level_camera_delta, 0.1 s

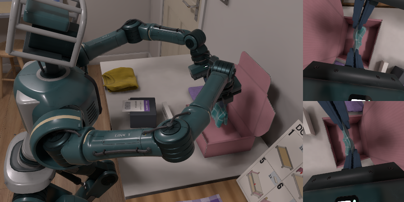R 281 633 811, 25 89 38, 91 -35 22, 3. L 255 628 888, 41 88 -24, -91 36 -22, 3. Base. Camera 830, 2 61 79, 100 -3 0

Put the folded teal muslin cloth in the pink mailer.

R508505502501500498501 L509505502500500498499 B500500500
